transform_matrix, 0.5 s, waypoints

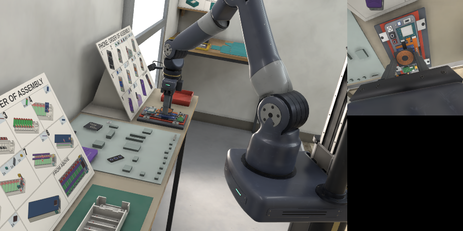R 306 -388 49, 1 0 -100, -35 -94 -1, 49. Base. Camera 589 927 584, -21 -90 -39, -98 17 14
matrix: 0.938 -0.346 0.008 0.306 -0.346 -0.938 0.003 -0.388 0.006 -0.006 -1.000 0.049; gripper: 0.049
base: 0.000 0.000 0.000

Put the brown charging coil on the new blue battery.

matrix: 0.939 -0.345 0.003 0.300 -0.345 -0.939 -0.003 -0.397 0.004 0.002 -1.000 0.036; gripper: 0.047
base: 0.000 -0.001 0.000
